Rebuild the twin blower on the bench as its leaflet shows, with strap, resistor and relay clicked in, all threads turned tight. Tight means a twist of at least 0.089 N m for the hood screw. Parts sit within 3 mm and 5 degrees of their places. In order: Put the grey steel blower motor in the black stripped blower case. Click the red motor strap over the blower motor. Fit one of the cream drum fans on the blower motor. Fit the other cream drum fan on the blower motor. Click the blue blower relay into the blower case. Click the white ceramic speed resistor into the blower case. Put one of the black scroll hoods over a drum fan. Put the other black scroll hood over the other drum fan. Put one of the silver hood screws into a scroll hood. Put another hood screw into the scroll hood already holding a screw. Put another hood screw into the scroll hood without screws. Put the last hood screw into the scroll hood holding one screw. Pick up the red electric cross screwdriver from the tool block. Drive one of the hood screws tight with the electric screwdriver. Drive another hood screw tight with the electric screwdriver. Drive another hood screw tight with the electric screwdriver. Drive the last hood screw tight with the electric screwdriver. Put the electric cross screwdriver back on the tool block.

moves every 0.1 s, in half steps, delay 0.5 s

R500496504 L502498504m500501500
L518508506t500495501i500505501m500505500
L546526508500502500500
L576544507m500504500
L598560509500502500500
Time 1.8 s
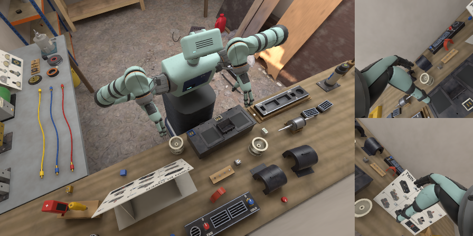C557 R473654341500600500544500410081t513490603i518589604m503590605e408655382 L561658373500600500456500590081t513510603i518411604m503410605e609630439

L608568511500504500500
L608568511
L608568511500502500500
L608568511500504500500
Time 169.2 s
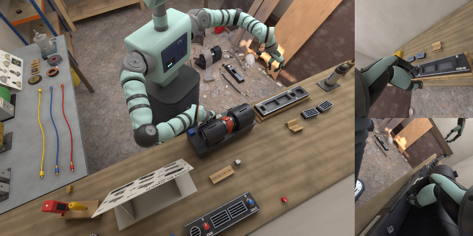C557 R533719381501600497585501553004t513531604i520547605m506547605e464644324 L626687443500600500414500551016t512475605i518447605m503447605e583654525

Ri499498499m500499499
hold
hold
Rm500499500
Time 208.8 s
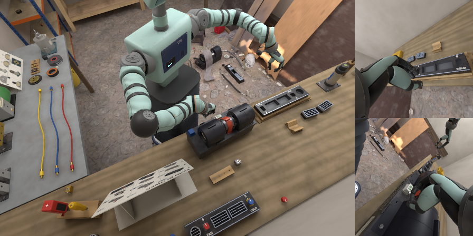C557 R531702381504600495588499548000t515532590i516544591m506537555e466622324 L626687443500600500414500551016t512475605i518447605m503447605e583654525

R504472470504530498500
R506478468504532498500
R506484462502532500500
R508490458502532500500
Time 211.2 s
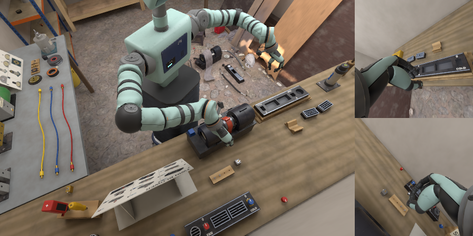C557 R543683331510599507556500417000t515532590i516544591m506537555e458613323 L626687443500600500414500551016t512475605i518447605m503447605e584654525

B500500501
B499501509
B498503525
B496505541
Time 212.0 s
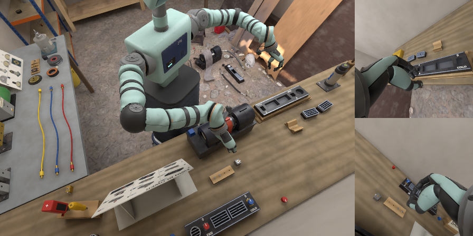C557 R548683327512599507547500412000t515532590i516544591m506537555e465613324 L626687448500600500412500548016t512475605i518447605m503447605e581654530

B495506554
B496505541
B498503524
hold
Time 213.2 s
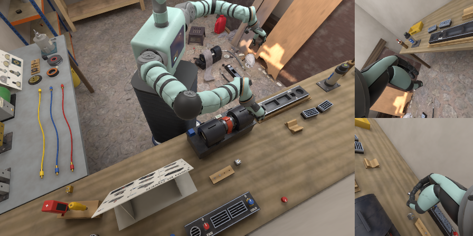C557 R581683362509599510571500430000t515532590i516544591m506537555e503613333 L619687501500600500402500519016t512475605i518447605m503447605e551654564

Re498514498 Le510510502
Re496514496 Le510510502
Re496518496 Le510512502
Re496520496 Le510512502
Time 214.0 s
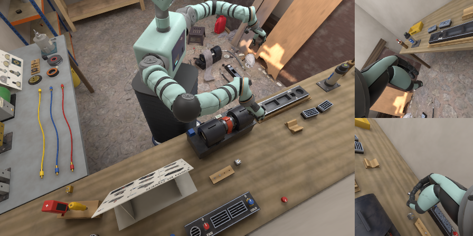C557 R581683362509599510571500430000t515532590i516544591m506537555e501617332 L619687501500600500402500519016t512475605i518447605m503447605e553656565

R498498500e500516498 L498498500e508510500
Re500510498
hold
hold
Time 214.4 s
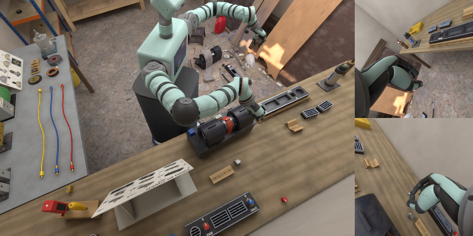C557 R581683362509599510571500430000t515532590i516544591m506537555e501620331 L619686501500600500402500519016t512475605i518447605m503447605e554658566

hold
hold
hold
R508506474500502500500
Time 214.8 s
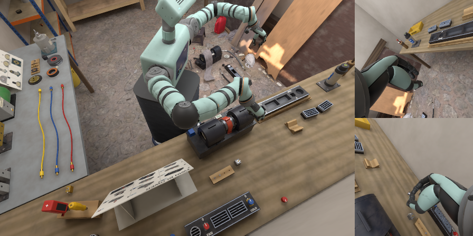C557 R581683362509599510571500430000t515532590i516544591m506537555e500623331 L619686501500600500402500519016t512475605i518447605m503447605e555659566

R516512446500504500500
R519516426500504500500
R523518414500504498500
R525522412500504498500
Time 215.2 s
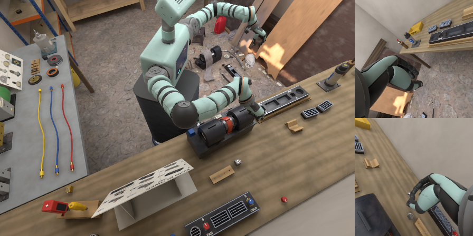C557 R581683362509599510571500430000t515532590i516544591m506537555e500623331 L619686501500600500402500519016t512475605i518447605m503447605e555659566

R525524414500506500500
R523532416500506500500
R521542422498504498500
R520554432498504498500
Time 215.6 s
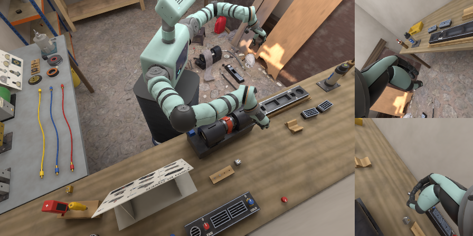C557 R585687347509599510569501428000t515532590i516544591m506537555e498628328 L619687501500600500402500519016t512475605i518447605m503447605e555659566

R516568442500506498500
R510580458
R506584470498504498500e522544506
R504588478e522548508
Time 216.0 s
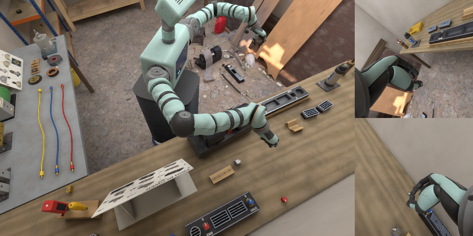C557 R590693331509599510567501426000t515532590i516544591m506537555e498632327 L619687501500600500402500519016t512475605i518447605m503447605e555659566

R502590484e524552510
R500588488500502498500
R500582490
R500570494
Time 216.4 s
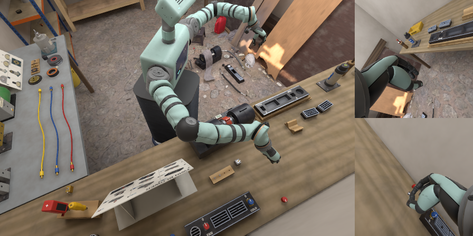C557 R594709319510599510564501424000t515532590i516544591m506537555e502641327 L619687501500600500402500519016t512475605i518447605m503447605e555659566

R500560498
R498552500
R498544502
R498532502
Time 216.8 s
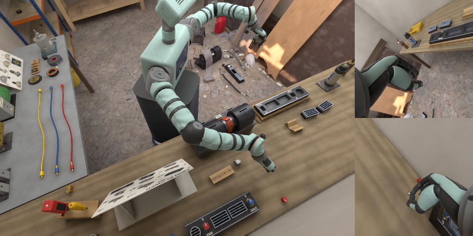C557 R595731315510599509563501422000t515532590i516544591m506537555e507654329 L619687501500600500402500519016t512475605i518447605m503447605e555659566

R498520500
R496514500
R498508502
R498502500
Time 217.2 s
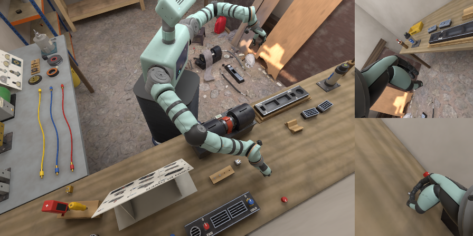C557 R595743315510599509563501422000t515532590i516544591m506537555e510663332 L619687501500600500402500519016t512475605i518447605m503447605e555659566

R498500500
hold
hold
Rt500502499
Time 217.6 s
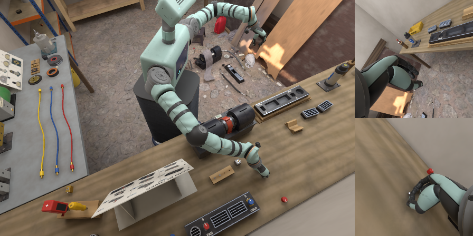C557 R595747315511599509563500422000t515532590i516544591m506537555e511666333 L619687501500600500402500519016t512475605i518447605m503447605e555659566

Rt500501500i500499500
Rt500499500i500501500
Ri500502500
Rt500497500i500503500
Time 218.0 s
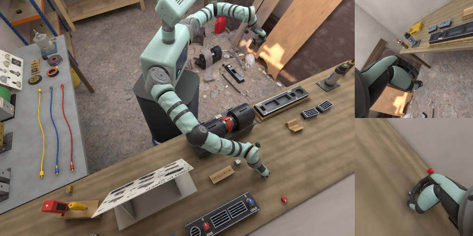C557 R595747315511599509563500422000t515532590i516544591m506537555e511666333 L619687501500600500402500519016t512475605i518447605m503447605e555659566

Rt500497500i500503500
Rt500494500i499507500m500500501
Rt499491501i498508500m500500504
Ri498507500m500500505
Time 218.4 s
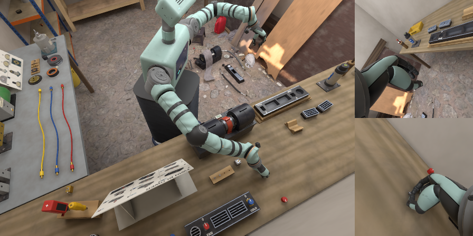C557 R595747315511599509563500422000t515532590i516545591m506537555e511666333 L619687501500600500402500519016t512475605i518447605m503447605e555659566

Rt499496500m500500505
Rm500500504
hold
Rt500501500
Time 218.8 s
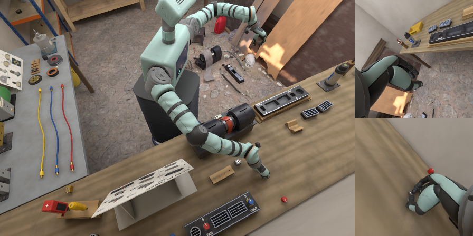C557 R595748315511599509563500422004t515527590i516550591m506537555e511666333 L619687501500600500402500519016t512475605i518447605m503447605e555659566

hold
R496494500
hold
R498492500
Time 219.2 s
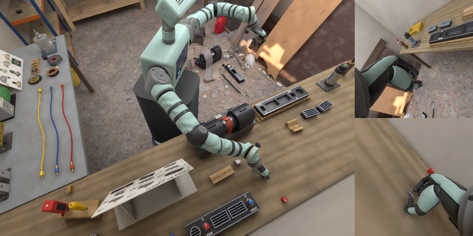C557 R595748315511599509563500422012t514522590i514555591m506536561e511666333 L619687501500600500402500519016t512475605i518447605m503447605e555659566

R498482502
R498470502e502478498
R498464500
R496468500
R498480502
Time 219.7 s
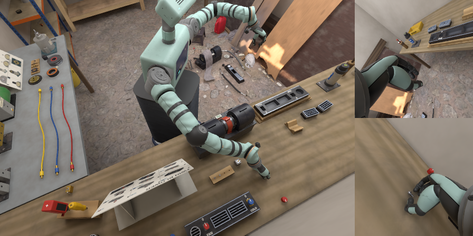C557 R595747315511599509563500422011t514523590i514556591m506536562e511665333 L619687501500600500402500519016t512475605i518447605m503447605e555659566

R498492500
hold
hold
hold
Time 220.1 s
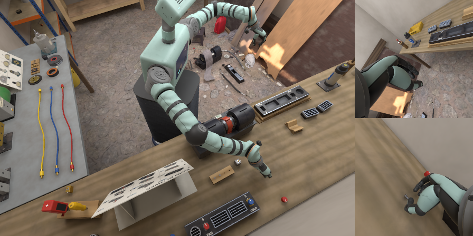C557 R595741315511599509563500422011t514523590i514556591m506536562e510660332 L619687501500600500402500519016t512475605i518447605m503447605e555659566

hold
R498496502
hold
R498498502
R498498502
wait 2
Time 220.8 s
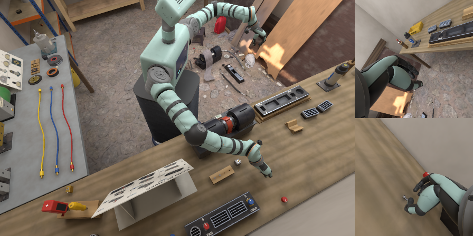C557 R595740315511599509563500422011t514523590i514556591m506536562e510660331 L619687501500600500402500519016t512475605i518447605m503447605e555659566

R492466502
R484434502498498500500
R466416506498494502500
R446410510498488504500
R438406512496486504500
R438406512496486504500
R438406510498486506500e434438484
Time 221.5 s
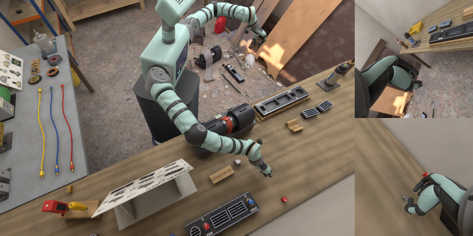C557 R594738315511599509563500422011t514523590i514556591m506536562e509658331 L619687501500600500402500519016t512475605i518447605m503447605e555659566

R436408510498486506500e434438492
R436408512496486506500e430450495
R436406512496486506500
R436406512498486504500
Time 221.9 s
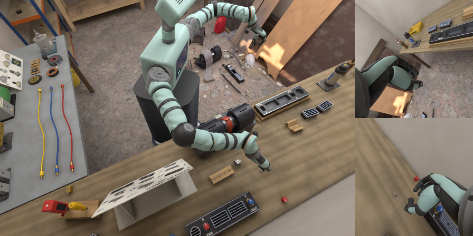C557 R585719317509599507568499427011t514523590i514556591m506536562e496645324 L619687501500600500402500519016t512475605i518447605m503447605e555659566

R438406512498486504500
R438408512496486506500
R440412512496488506500
R452426510498490504500
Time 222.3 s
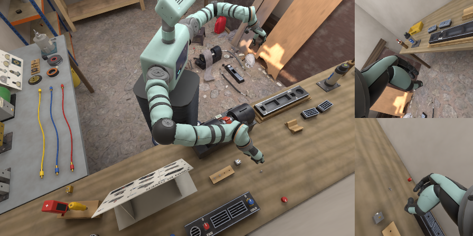C557 R571699320505600504576499435011t514523590i514556591m506536562e480633322 L619687501500600500402500519016t512475605i518447605m503447605e555659566

R464446506500492504500
R480472502
R492488500500498502500
R498496500
